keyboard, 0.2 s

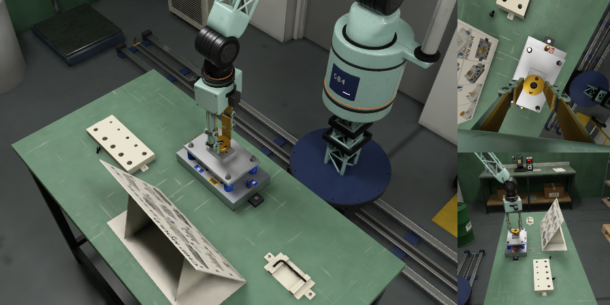R -37 1036 974, 0 100 0, 54 0 84, 58. Base. Camera 1198, -1 75 66, 100 1 0

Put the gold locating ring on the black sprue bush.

> f5 x10
